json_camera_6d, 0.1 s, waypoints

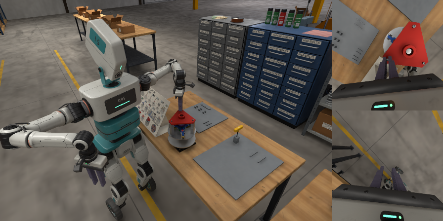R -307 330 900, 4 83 56, -96 -11 25, 30. L 102 -13 1379, 5 83 56, -22 56 -80, 8. Base. Camera 1789, -5 -83 -56
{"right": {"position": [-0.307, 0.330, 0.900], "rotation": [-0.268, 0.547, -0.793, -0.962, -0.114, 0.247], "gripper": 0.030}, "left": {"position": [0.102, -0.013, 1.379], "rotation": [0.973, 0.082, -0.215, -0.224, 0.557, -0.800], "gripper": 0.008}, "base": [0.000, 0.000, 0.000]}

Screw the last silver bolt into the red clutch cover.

{"right": {"position": [-0.307, 0.330, 0.900], "rotation": [-0.268, 0.547, -0.793, -0.962, -0.114, 0.247], "gripper": 0.030}, "left": {"position": [0.102, -0.012, 1.380], "rotation": [0.731, 0.346, -0.588, -0.680, 0.439, -0.587], "gripper": 0.000}, "base": [0.000, 0.000, 0.000]}
